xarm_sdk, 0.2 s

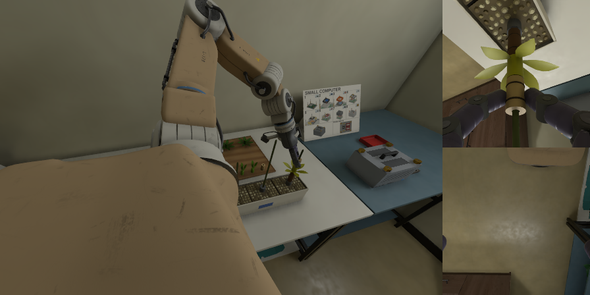R 366 -181 307, 0 0 -100, 0 100 0, 126, tips 0 -74 146, 0 74 147. L 392 412 211, 44 -23 -87, 47 88 0, 13, tips 0 15 146, 0 -15 147. Base. Head 77 40. Camera 39 84 615, 17 74 -65, 97 -23 0
right.set_servo_cartesian([366.3, -181.5, 307.1, -180.0, -0.1, 180.0])
right.set_gripper_position(850)
right.move_thumb(0.0, -74.4, 146.1)
right.move_index(0.0, 73.7, 146.7)
left.set_servo_cartesian([392.4, 411.8, 211.4, 179.9, 29.7, 151.7])
left.set_gripper_position(89)
left.move_thumb(0.0, 14.5, 146.2)
left.move_index(0.0, -15.2, 146.6)
base.move(0.0, 0.0, 0.0)
head.move(76.9, 40.4)

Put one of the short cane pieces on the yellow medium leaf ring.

right.set_servo_cartesian([366.2, -181.4, 307.2, -179.9, -0.1, 180.0])
right.move_index(0.0, 73.6, 146.8)
left.set_servo_cartesian([392.3, 411.0, 210.5, 179.9, 29.7, 151.7])
left.set_gripper_position(134)
left.move_thumb(0.0, 18.1, 146.1)
left.move_index(0.0, -18.8, 146.4)
head.move(76.8, 40.5)
